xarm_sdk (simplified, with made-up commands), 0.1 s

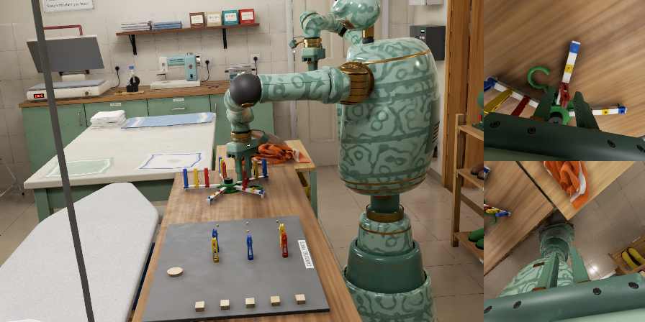R 299 -159 328, 0 0 -100, 0 -100 0, 21. L 417 234 63, 0 1 -100, 25 97 1, 33. Base. Camera -371 1798 598, 44 -86 -27, -90 -44 -7
right.set_servo_cartesian([298.9, -159.0, 328.4, 179.9, 0.1, -0.1])
right.set_gripper_position(164)
left.set_servo_cartesian([417.4, 233.6, 62.7, 179.5, -0.1, 165.4])
left.set_gripper_position(257)
base.move(0.0, 0.0, 0.0)

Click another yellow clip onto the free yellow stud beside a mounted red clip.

right.set_servo_cartesian([298.8, -158.9, 328.4, 179.9, 0.0, -0.1])
left.set_servo_cartesian([416.8, 233.7, 85.1, 179.5, 0.0, 165.4])
base.move(0.0, -0.1, 0.0)
